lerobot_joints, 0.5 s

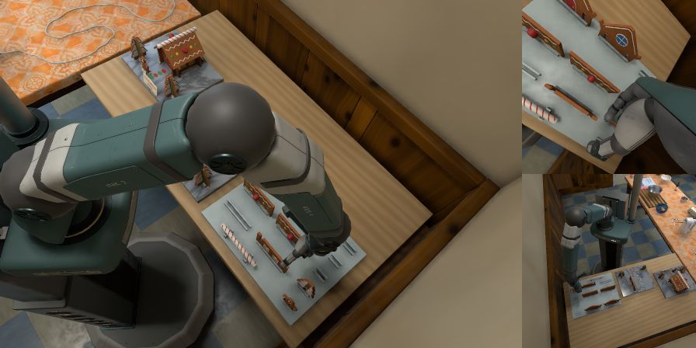R joints 5 51 103 26 -37, 502 -49 135, -50 -32 -81, 69 42 -59, 24, tips 15 8 124, 20 49 107, 6 44 68. Torso joints 827. Base. Camera 340 -249 998, 10 45 -89, 100 -5 8
{"j1.pos": 5.3, "j2.pos": 50.6, "j3.pos": 103.0, "j4.pos": 25.5, "j5.pos": -37.3, "grip.pos": 25, "thumb_x.pos": 15.5, "thumb_y.pos": 7.9, "thumb_z.pos": 124.2, "index_x.pos": 19.6, "index_y.pos": 49.4, "index_z.pos": 106.7, "middle_x.pos": 6.4, "middle_y.pos": 43.8, "middle_z.pos": 68.1, "t1.pos": 826.5, "forward.pos": 0.0, "left.pos": 0.0, "turn_left.pos": 0.0}

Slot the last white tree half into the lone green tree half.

{"j1.pos": 11.6, "j2.pos": 59.2, "j3.pos": 86.1, "j4.pos": 34.5, "j5.pos": -48.4, "grip.pos": 24, "thumb_x.pos": 15.4, "thumb_y.pos": 7.8, "thumb_z.pos": 124.2, "index_x.pos": 19.4, "index_y.pos": 49.7, "index_z.pos": 106.7, "middle_x.pos": 6.2, "middle_y.pos": 43.8, "middle_z.pos": 68.7, "t1.pos": 826.6, "forward.pos": 0.0, "left.pos": 0.0, "turn_left.pos": 0.0}
